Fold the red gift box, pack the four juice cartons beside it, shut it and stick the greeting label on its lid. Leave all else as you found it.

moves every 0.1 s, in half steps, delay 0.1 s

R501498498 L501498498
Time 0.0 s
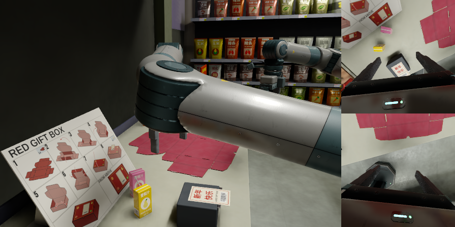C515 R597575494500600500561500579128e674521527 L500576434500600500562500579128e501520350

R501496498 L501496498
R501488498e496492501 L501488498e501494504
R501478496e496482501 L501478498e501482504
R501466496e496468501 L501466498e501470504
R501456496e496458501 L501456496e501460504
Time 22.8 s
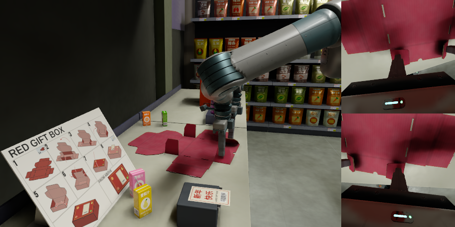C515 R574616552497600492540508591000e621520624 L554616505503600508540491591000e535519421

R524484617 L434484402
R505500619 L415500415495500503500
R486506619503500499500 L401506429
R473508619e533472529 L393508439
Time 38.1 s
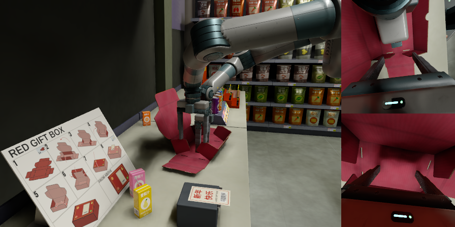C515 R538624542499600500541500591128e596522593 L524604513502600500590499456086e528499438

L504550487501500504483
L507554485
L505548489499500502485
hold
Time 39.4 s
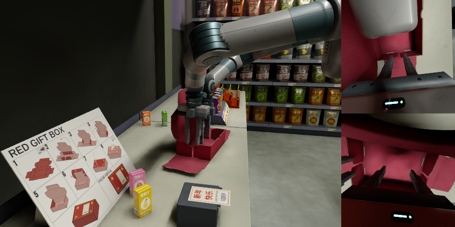C515 R541613545499600501542500591080e597515601 L523608513498600501590502456035e529501437

R561442626499504497460
R567470636499502497460
R569494641
R569510641
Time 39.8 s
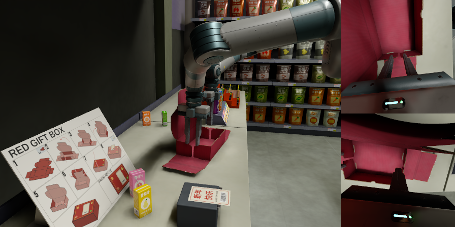C515 R550601564499600500544500590000e609506619 L523608513498600501590502456035e529501437

R567524640
R568536638
R565550633
R560566623
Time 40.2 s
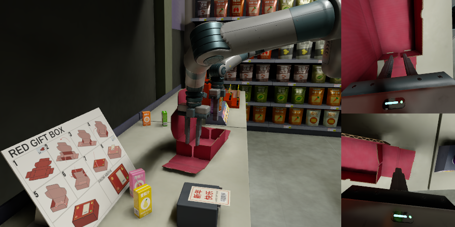C515 R562603588499600500544501590000e626505633 L523608513498600501590502456035e529501437

R540588586
R522604544e513548492
R503588509e489540482
R494556492e483528482 Le504514508
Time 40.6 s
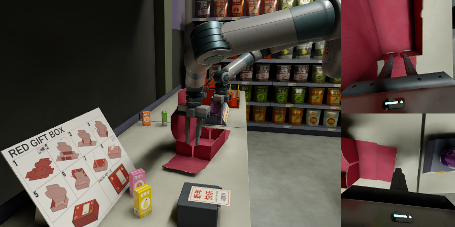C515 R570617604500600499544501590000e637510638 L523608513498600501590502456035e529501437

R492522487
R492496485
R489466476
R482438463
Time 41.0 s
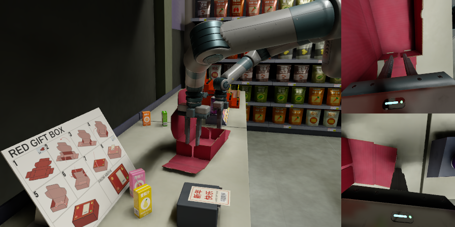C515 R569623603500600500544500590000e634513636 L523608513498600501590502456035e528500437

R474424448
R466424435
R462428425
R461432423
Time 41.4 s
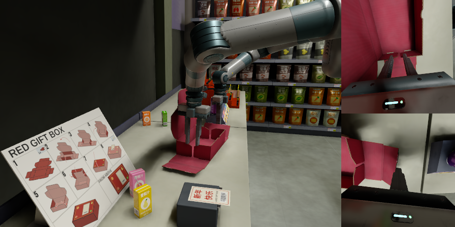C515 R566612597500600501544499590000e631508636 L523608513498600501590502456035e528500437

R460436420
R460442420
R459446416
R460452420500500500540
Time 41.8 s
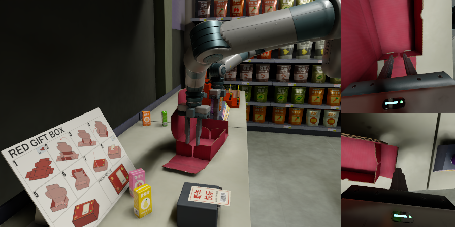C515 R560602584500600500544500590000e623504632 L523608513498600501590502456035e528500437

R470466440500500500540
R483480467500500500540
R493494487500500500516
R496502492501500503500
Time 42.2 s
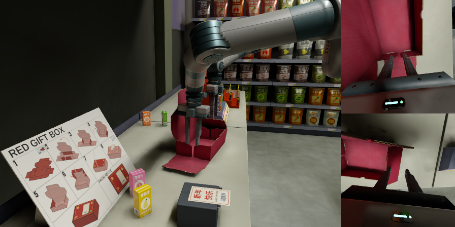C515 R555595574500600500544500590051e616502627 L523608513498600501590502456035e528500437

R487518473505500512500
R480534450512500523500
R479550441515500532500
R485556447518498537500
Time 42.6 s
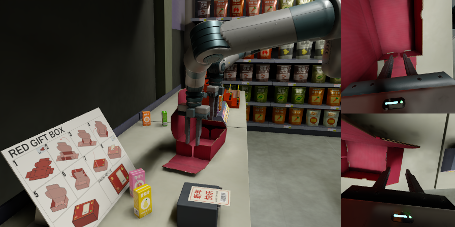C515 R554597571494600503544500590055e614504625 L523608513498600501590502456035e528500437

R496562467517498539500
R505564485517498539500e510558487
R511572499518500537500
R515590500514500536500
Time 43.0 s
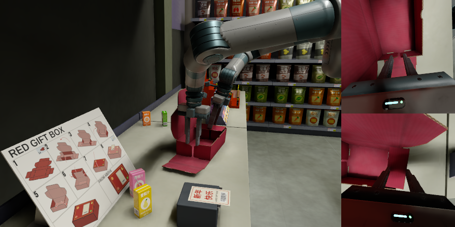C515 R552605565473595515544499590058e614512622 L523608513498600501590502456035e528500437

R514592496507498523500
R491506501499500496500 L494506500501500498500
hold
R489506501498500499510 L492506500
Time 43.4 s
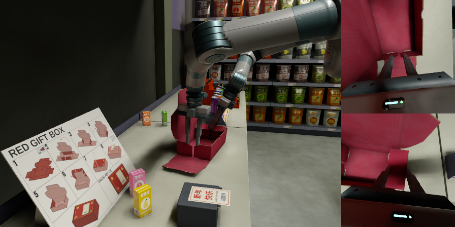C515 R553605565462590521545498589059e614514621 L524608513498600501590503456036e529501438

hold
R502506501499500502492
hold
L504510495498500499500
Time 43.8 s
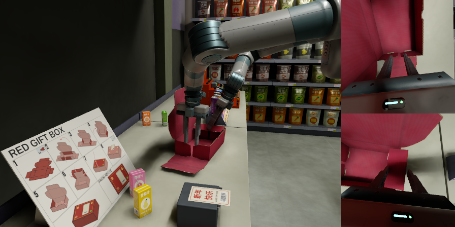C515 R551605565463590520544498590062e614514621 L522607513498600502590503456039e528500437

hold
R502502501500500500508 L504510495498500499497
R504502501489500509500 L504514495
R507500498479498521500 L503518497
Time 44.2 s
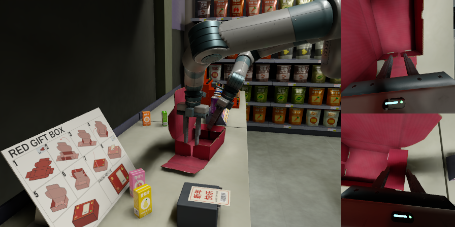C515 R551605565462590520544498590068e614514621 L522607513497600501590503456037e528500437

R506500494478498523500 L503520497
R505500485 L505524497
R494502477496500505500
R490502472503500499500
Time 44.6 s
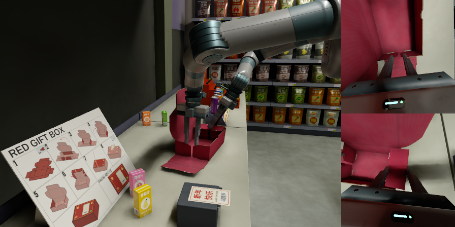C515 R552605565453588511543512589068e622517626 L522608513497600501590503456034e528500437

R488508471506500495500
R487508475508500496500
R491506482507500498500
hold
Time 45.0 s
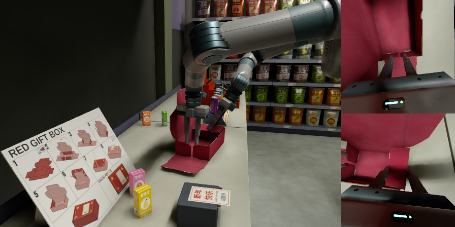C515 R550606560454588513544510589068e618518622 L522608513497600501590503456033e528501437

hold
R500500500
hold
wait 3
R497502501
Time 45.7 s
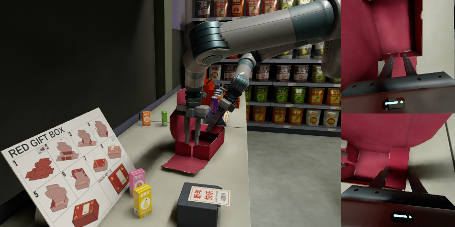C515 R550606559454588515544508590068e616519621 L522608513497600501590503456033e528501437

R497504501
hold
hold
hold
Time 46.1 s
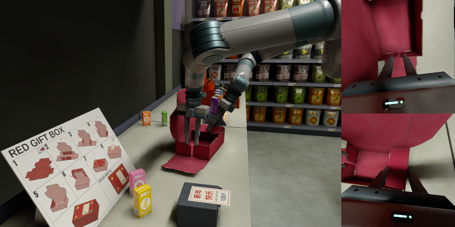C515 R549606559454588514544508590068e616519621 L522608513497600501590503456033e528501437

R501508504505500497493 L502524492
R503516509508500496484 L502528492
R503524509510500495500
R505530510510500495491
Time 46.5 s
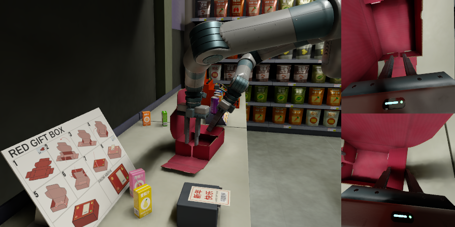C515 R550608560455588517544505590052e616519620 L522608513497600502590503456032e528501437

R505532510
R507534513505500497490
R506532514
R506528514501500498490
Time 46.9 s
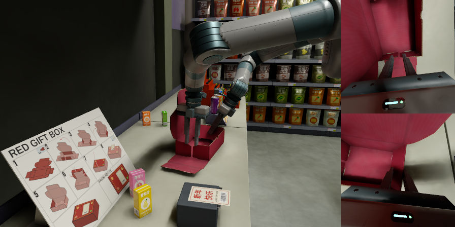C515 R551613562457588520544501590033e615521619 L522608513497600502590503456032e528501437

R506520514
R506514514
hold
hold
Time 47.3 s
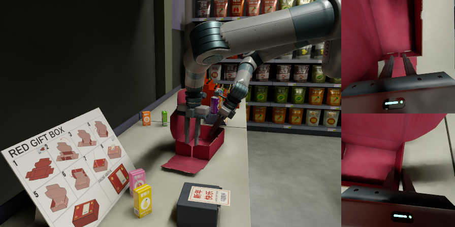C515 R551616564457588520544501590024e616522619 L522608513497600502590503456032e529501437

hold
R503504505502500501476
hold
R502502507503500499500
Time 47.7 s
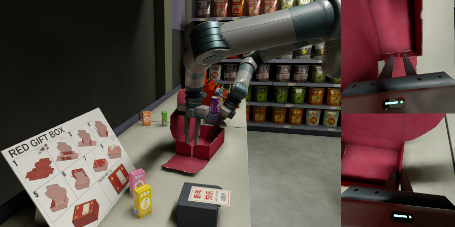C515 R552616565457588520544501590010e617523620 L523608513497600502590503456032e529501437

hold
R500502500 L502526492
R500514500
R500524500
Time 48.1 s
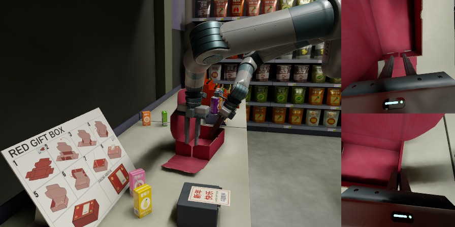C515 R552616565457588521544500590008e617523619 L523608513497600502590503456032e528501437

R500528500
hold
hold
hold
